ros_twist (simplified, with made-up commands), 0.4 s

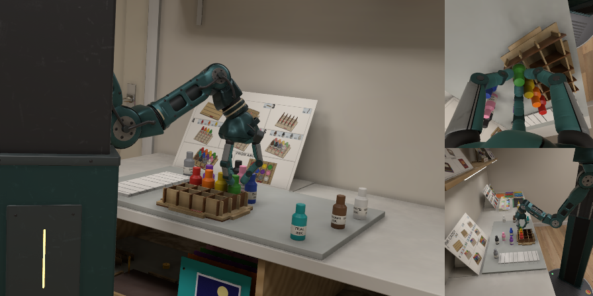R 177 -443 95, 3 0 -100, 36 93 1, 24, tips 0 -20 152, 17 10 152, -18 10 152. Base. Camera -1110 10 405, 94 -30 -17, -29 -95 7

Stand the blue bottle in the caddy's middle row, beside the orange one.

twist: {linear: {x: 0.006, y: -0.005, z: 0.056}, angular: {x: 0.00, y: 0.00, z: 0.02}}
gripper: {position: 0.025}
thumb: {thumb_x: 0.000, thumb_y: 0.000, thumb_z: 0.000}
index: {index_x: 0.000, index_y: 0.000, index_z: 0.000}
middle: {middle_x: 0.000, middle_y: 0.000, middle_z: 0.000}
cmd_vel: {linear: {x: 0.000, y: 0.000}, angular: {z: 0.000}}
